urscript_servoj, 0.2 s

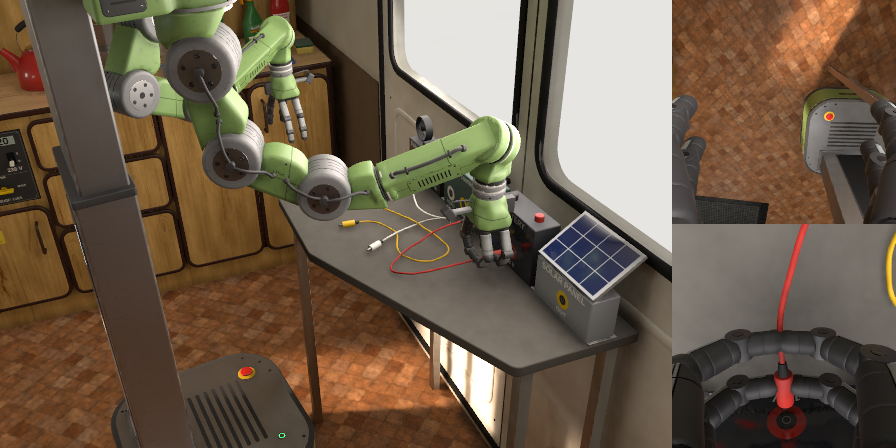R joints 25 9 41 59 124 143 18, 511 -401 36, -1 0 -100, 17 99 0, 0, tips 19 -6 129, 18 3 129, -18 11 129, -18 -12 129. L joints 24 -32 85 58 58 -145 124, 415 345 74, 0 0 -100, 0 -100 0, 126, tips 18 74 147, 18 -74 147, -18 -74 147, -18 74 147. Torso joints 638. Base. Camera -199 -1297 802, 35 78 -51, 90 -44 -6
servoj([0.4398, 0.1566, 0.7224, 1.0381, 2.1566, 2.4938, 0.3206]) # right
rq_move(255) # right
set_thumb([0.019, -0.006, 0.129]) # right
set_index([0.018, 0.003, 0.129]) # right
set_middle([-0.018, 0.011, 0.129]) # right
set_ring([-0.018, -0.012, 0.129]) # right
servoj([0.4166, -0.5544, 1.4780, 1.0198, 1.0065, -2.5290, 2.1603]) # left
rq_move(0) # left
set_thumb([0.018, 0.074, 0.147]) # left
set_index([0.018, -0.074, 0.147]) # left
set_middle([-0.018, -0.074, 0.147]) # left
set_ring([-0.018, 0.074, 0.147]) # left
set_torso([0.638])
set_base([0.000, 0.000, 0.0000])

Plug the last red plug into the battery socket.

servoj([0.4344, 0.1985, 0.6894, 1.0201, 2.1750, 2.4691, 0.3442]) # right
rq_move(254) # right
set_thumb([0.019, 0.011, 0.116]) # right
set_index([0.018, -0.022, 0.108]) # right
set_middle([-0.018, -0.015, 0.110]) # right
set_ring([-0.018, 0.015, 0.110]) # right
set_base([0.000, 0.000, -0.0001])
